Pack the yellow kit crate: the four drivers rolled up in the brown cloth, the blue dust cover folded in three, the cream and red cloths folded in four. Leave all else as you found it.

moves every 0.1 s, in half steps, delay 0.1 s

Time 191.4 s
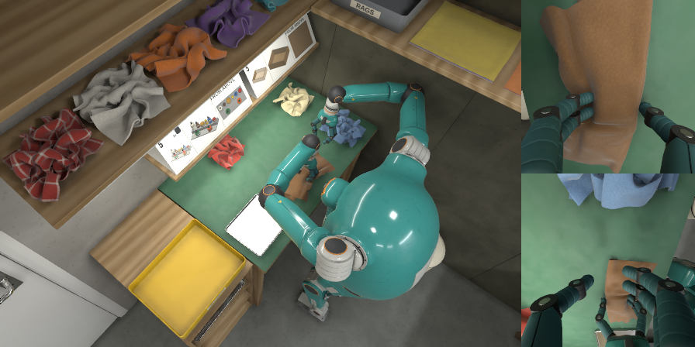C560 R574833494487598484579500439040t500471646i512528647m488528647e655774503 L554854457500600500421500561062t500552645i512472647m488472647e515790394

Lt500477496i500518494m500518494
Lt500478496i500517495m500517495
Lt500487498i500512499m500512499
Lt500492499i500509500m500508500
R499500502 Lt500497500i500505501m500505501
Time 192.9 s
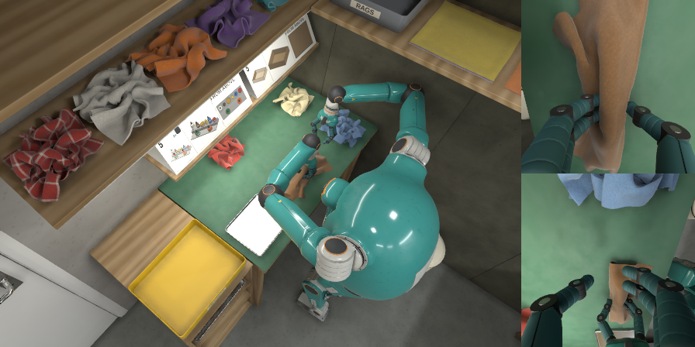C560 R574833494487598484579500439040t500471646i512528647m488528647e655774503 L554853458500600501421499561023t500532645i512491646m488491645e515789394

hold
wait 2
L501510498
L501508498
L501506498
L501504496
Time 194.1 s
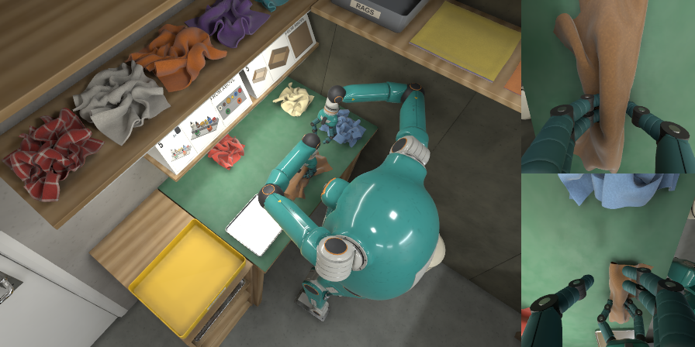C560 R574833494487598484579500439040t500471646i512528647m488528647e655774503 L554853458500600500421500561022t500531645i512491646m488492645e515789394

Lm500503500
hold
Li500504499
Lt500495499
hold
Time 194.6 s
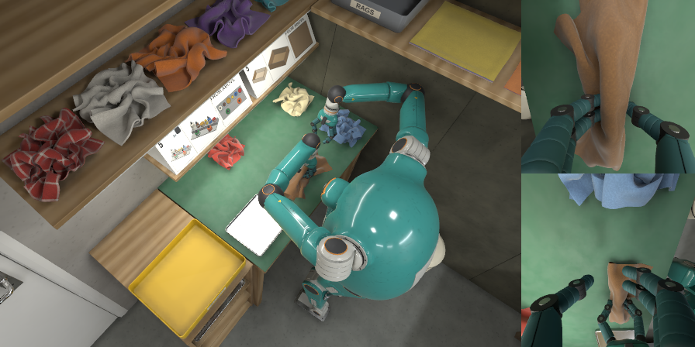C560 R574833494487598484579500439040t500471646i512528647m488528647e655774503 L554852458500600500421500561021t500530645i512492646m488493646e515789394

hold
Li500504499m500503499
Lt500494499i500505498m500504498
L500500500500500500500t500493499i500506498m500505498
Lt500492499
Lt500491498i500507497m500506498
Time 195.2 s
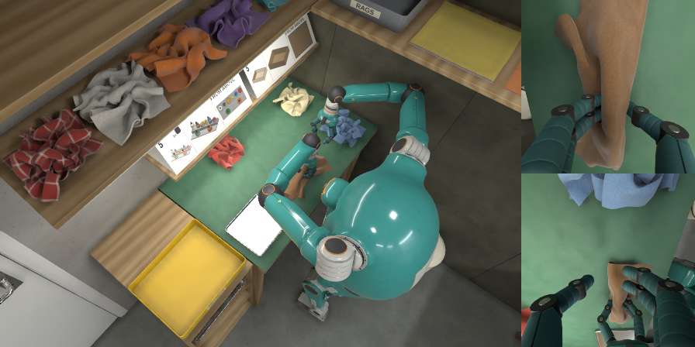C560 R574833494487598484579500439040t500471646i512528647m488528647e655774503 L554852458500600501421500561019t500529645i512493646m488493645e515789394

Lt500491498i500507497m500506498
Li500508497m500507498
Lt500491498
L501506498i500509497m500507497
L501508498498500499500t500490497i500509497m500508497
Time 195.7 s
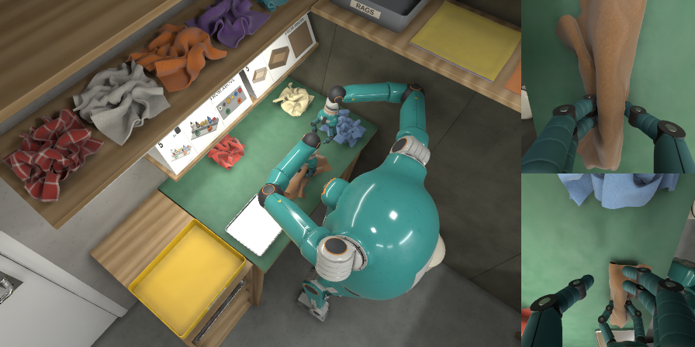C560 R574833494487598484579500439040t500471646i512528647m488528647e655774503 L554852458500600501421499561012t500525644i512495645m488496645e515788394

Lt500489497i500510496m500509497
Lt500488497i500510496m500509497
Lt500487496i500511495m500509496
L498506499t500489497i500509497m500507497
Lt500491498i500502499m500501499
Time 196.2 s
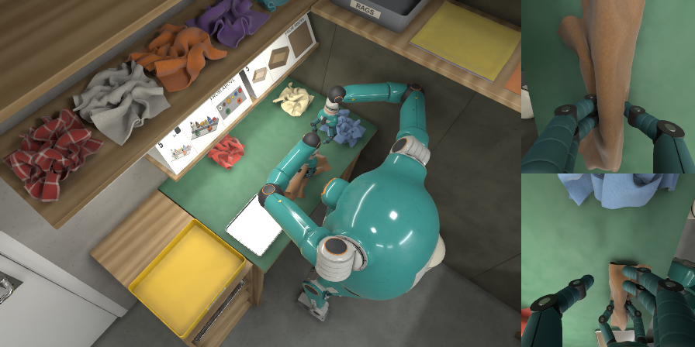C560 R574833494487598484579500439040t500471646i512528647m488528647e655774503 L555852457500600500421500561010t500524644i512496645m488498645e515788394

Lt500494500i500492501m500490501
L498506499t500496501i500486501m500484502
Li500486501m500485501
Lt500498501i500488500m500488501
Lt500502501i500492500
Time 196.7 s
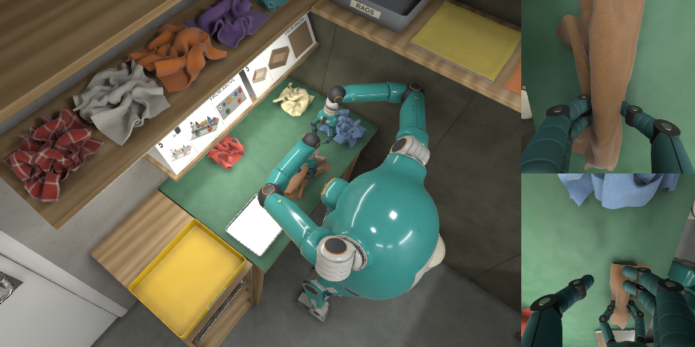C560 R574833494488598484579500439040t500471646i512528647m488528647e655774503 L554852458500600500421500561018t500520645i512485646m488485646e515789394

L503502500i500497500
Lt500506501i500497500m500496500
L503502500t500506501
L501500498t500508501i500496500m500496500
L501498498t500507500i500496500m500496500
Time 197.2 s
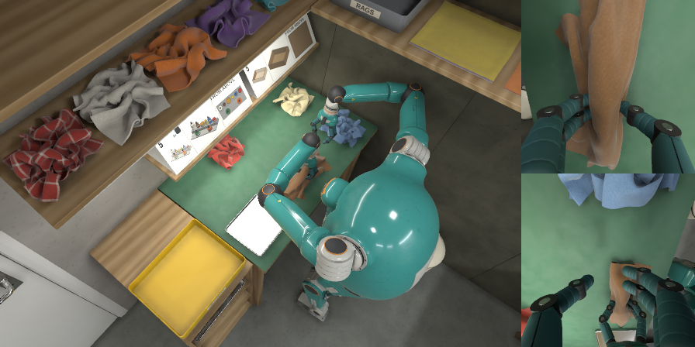C560 R574833494487598484579500439040t500471646i512528647m488528647e655774503 L554852458500600500421500561030t500524646i512477646m488477647e515789394

L500498500t500506500i500495500m500496500
L499498502t500503499i500496500m500496500
L499496502t500502499i500495500m500495500
Lt500502500i500496500m500495500
L499496502t500504500i500495500m500494500
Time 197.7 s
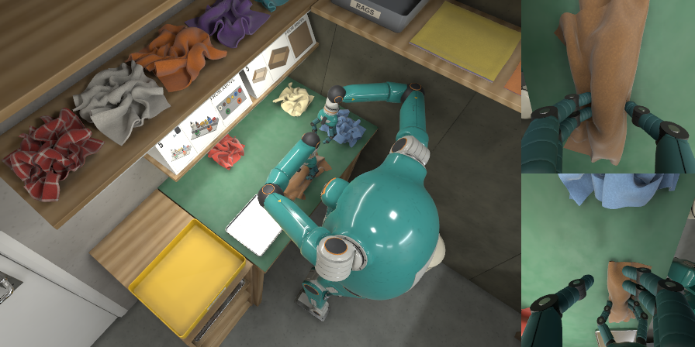C560 R574833494487598484579500439040t500471646i512528647m488528647e655774503 L554851458500600500421500561044t500532645i512471646m488471647e515788394

L498494503i500496500
L498494503t500504500i500495500m500495500
L498496503t500504500i500495500m500496500
L496494502t500504500i500495500m500495500
L496494502t500505500i500495500m500495500
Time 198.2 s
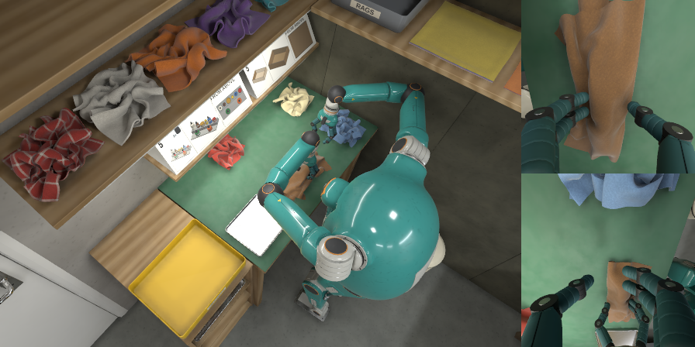C560 R574833494487598484579500439040t500471646i512528647m488528647e655774503 L553850458500600500421500561055t500537646i512464646m488464647e515787395

L495494504t500504500i500496500
L495494504t500505500i500495500m500495500
L496494502
L499496502
hold
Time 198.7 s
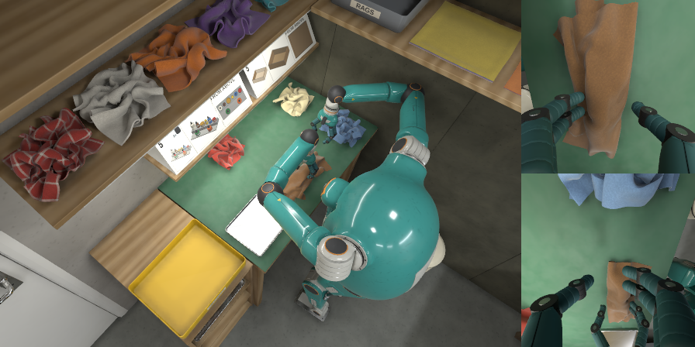C560 R574833494487598484579500439040t500471646i512528647m488528647e655774503 L552848459500600500421500561067t500543646i512458646m488458647e514786395

hold
L499500502
L492498504
L486496509
L482494514
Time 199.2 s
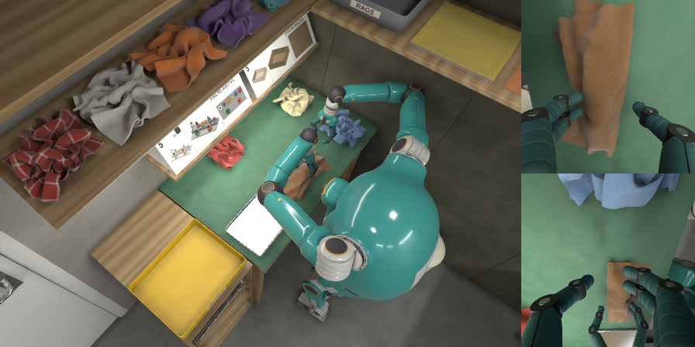C560 R574833494487598484579500439040t500471646i512528647m488528647e655774503 L551848460500600500421500561069t500544645i512457646m488457647e514786395

L483494513499502502500
L490496507
hold
hold
hold
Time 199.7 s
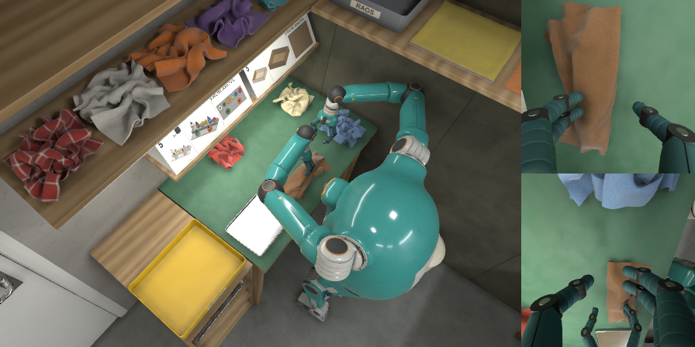C560 R574833494487598484579500439040t500471646i512528647m488528647e655774503 L548846462500600499421500562069t500544645i512457646m488457647e515784396

L500502500
L500504500
L500508500
L500508500
L500508500
L500508500
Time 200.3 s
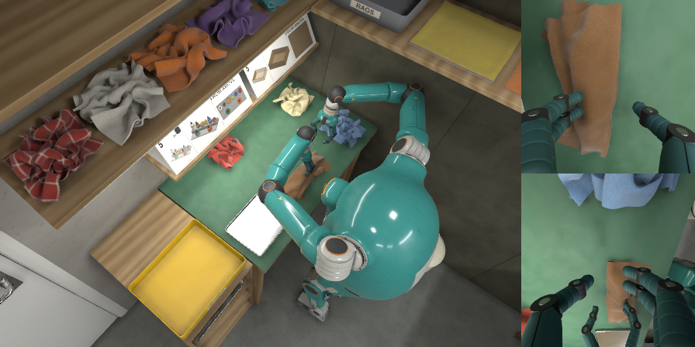C560 R574833494487598484579500439040t500471646i512528647m488528647e655774503 L548848462500600499421500562070t500544645i512457646m488457647e515785396

L500508500503498500500
L500498500500500500500m500501500
hold
L499498502500500500500
hold
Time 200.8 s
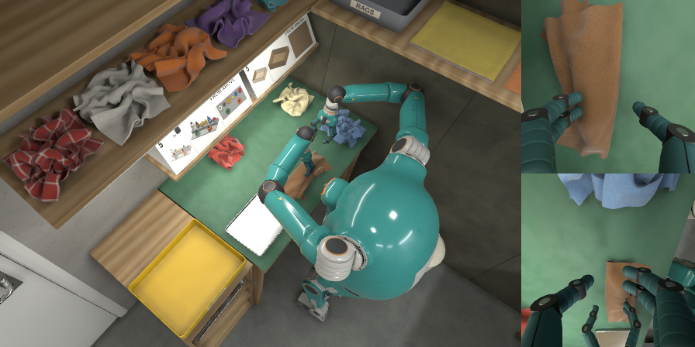C560 R574833494487598484579500439040t500471646i512528647m488528647e655774503 L548848462500600499421500562070t500544646i512457646m488457647e515785396

L500500500
hold
L499500502
L495500504
L490502507
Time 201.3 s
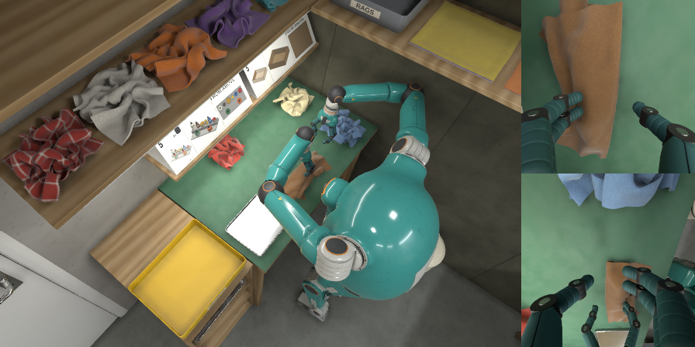C560 R574833494487598484579500439040t500471646i512528647m488528647e655774503 L548848462500600500421500561070t500544646i512457646m488457647e515785396

L487502511
L487502511
L486502509
L487502508
L489500509
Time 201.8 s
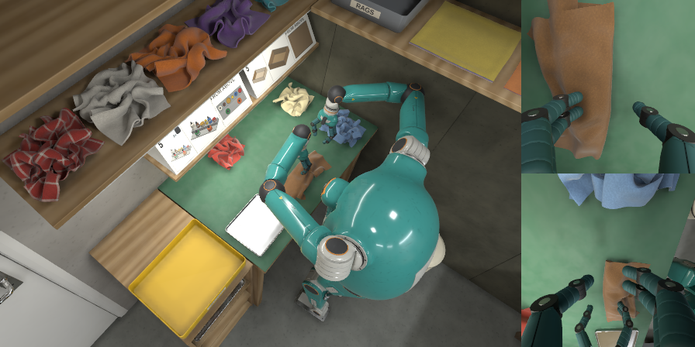C560 R574833494488598484579500439040t500471646i512528647m488528647e655774503 L545849465500600500421500561070t500544646i512457646m488457647e516785397

L489502509
L489502509
L489502509
L490502510
L487502511
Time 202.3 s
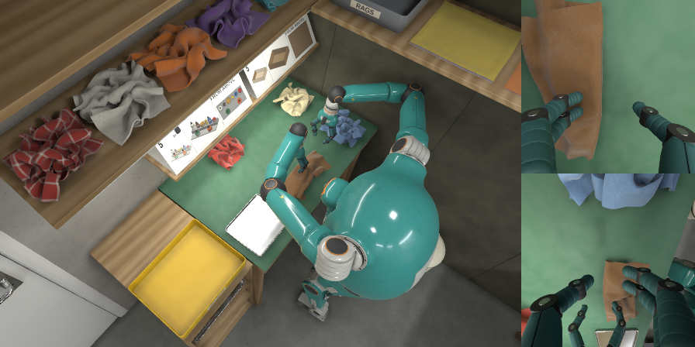C560 R574833494488598484579500439040t500471646i512528647m488528647e655774503 L541849467500600500421500561070t500544646i512457646m488457647e517784397

L487502511
L489502509
L489502509
L489502509503500500500
L489502509
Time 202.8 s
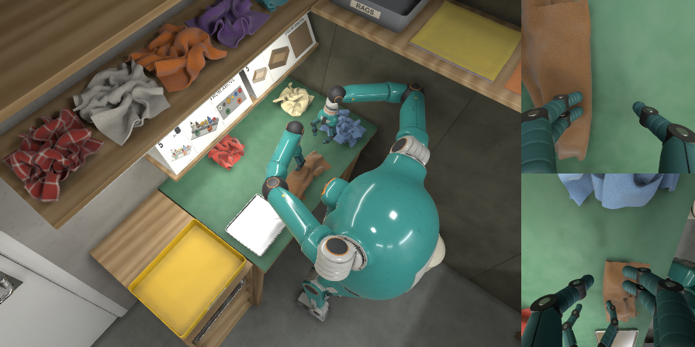C560 R574833494488598484579500439040t500471646i512528647m488528647e655774503 L538850470500600500421500561070t500544646i512457646m488457647e518783399

L487502508
L487502511
L487502511
L489502509
L489502509
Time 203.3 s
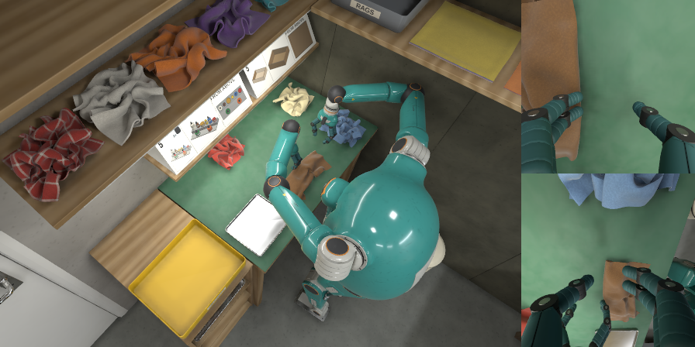C560 R574833494488598484579500439040t500471646i512528647m488528647e655774503 L535850473500600501421500561070t500544646i512457646m488457647e519783399

L489502509
L490502507
hold
L499500502
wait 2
L501490498
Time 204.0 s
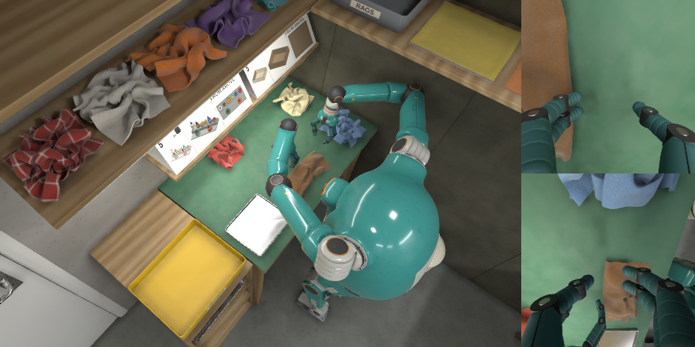C560 R574833494487598484579500439040t500471646i512528647m488528647e655774503 L532851474500600501421500561070t500544646i512457646m488457647e521782401

L504480498
L511476491
L520478482
L528484478
L533494475
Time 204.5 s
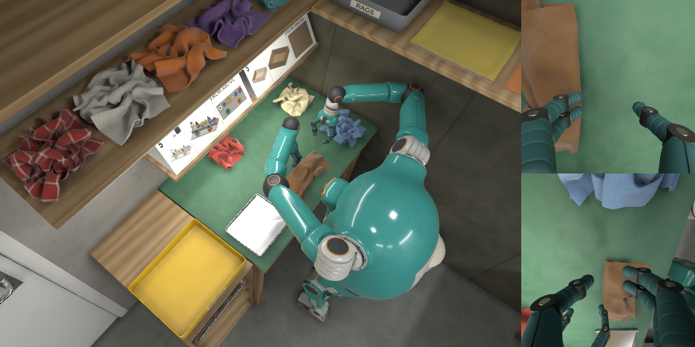C560 R574833494487598484579500439040t500471646i512528647m488528647e655774503 L535846472500600501421499561070t500544646i512457646m488457647e518781399

L535500471
L535500471
L534504473
L532510476497498500500
L522516484
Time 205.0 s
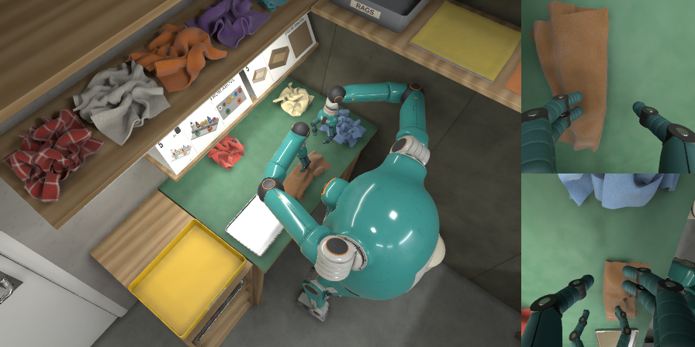C560 R574833494487598484579500439040t500471646i512528647m488528647e655774503 L544845465500600501421499561070t500544646i512457646m488457647e514782396

L512518494
L504512498
hold
hold
hold
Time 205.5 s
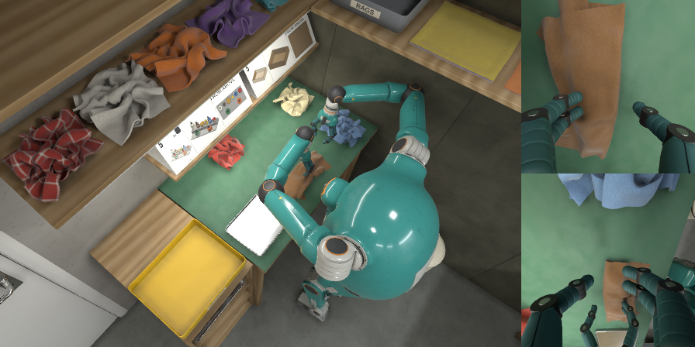C560 R574833494487598484579500439040t500471646i512528647m488528647e655774503 L548849463500600500420500561070t500544646i512457646m488457647e515784396

L500502500
L500504500
L500506500
L500506500500502500500
L500506500
L500506500
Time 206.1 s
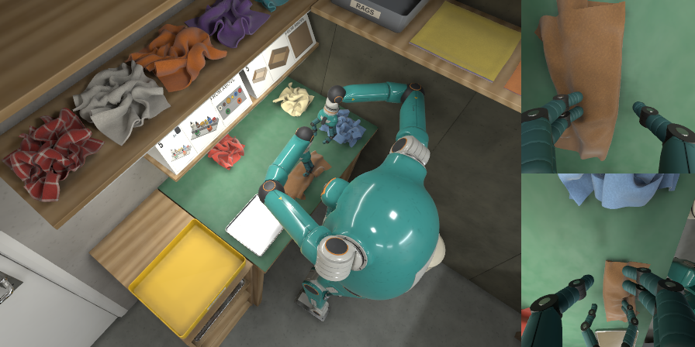C560 R574833494487598484579500439040t500471646i512528647m488528647e655774503 L548850463500600500421500561070t500544646i512457646m488457647e515785396

L500506500
L500506500
L500508500
L500508500
L500500500
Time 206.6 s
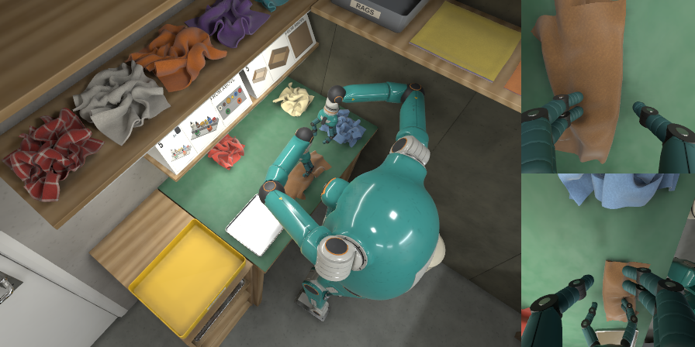C560 R574833494487598484579500439040t500471646i512528647m488528647e655774503 L548851463500600500421500561069t500544646i512458646m488457647e516786396

Li500498501
hold
Li500498501
hold
hold
